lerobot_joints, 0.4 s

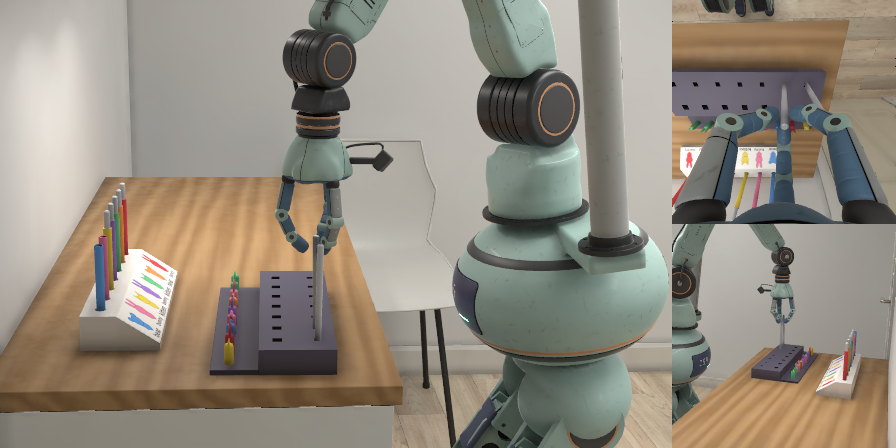R joints -31 11 125 -7 37 -22, 315 197 161, 1 0 -100, 52 86 0, 16, tips 0 -15 146, 14 8 147, -15 8 147. Torso joints 276. Base. Camera 414 1594 558, -9 -96 -26, -100 9 2
{"j1.pos": -31.4, "j2.pos": 11.3, "j3.pos": 124.7, "j4.pos": -7.0, "j5.pos": 37.1, "j6.pos": -22.2, "grip.pos": 11, "thumb_x.pos": 0.0, "thumb_y.pos": -14.9, "thumb_z.pos": 146.5, "index_x.pos": 13.8, "index_y.pos": 7.9, "index_z.pos": 146.7, "middle_x.pos": -14.6, "middle_y.pos": 8.3, "middle_z.pos": 146.7, "t1.pos": 275.6, "forward.pos": 0.0, "left.pos": 0.0, "turn_left.pos": 0.0}

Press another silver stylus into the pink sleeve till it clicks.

{"j1.pos": -31.4, "j2.pos": 11.7, "j3.pos": 124.9, "j4.pos": -7.1, "j5.pos": 36.5, "j6.pos": -22.0, "grip.pos": 0, "thumb_x.pos": 0.0, "thumb_y.pos": -6.9, "thumb_z.pos": 146.5, "index_x.pos": 6.2, "index_y.pos": 3.3, "index_z.pos": 146.9, "middle_x.pos": -7.3, "middle_y.pos": 4.1, "middle_z.pos": 146.7, "t1.pos": 275.6, "forward.pos": 0.0, "left.pos": -0.1, "turn_left.pos": 0.0}
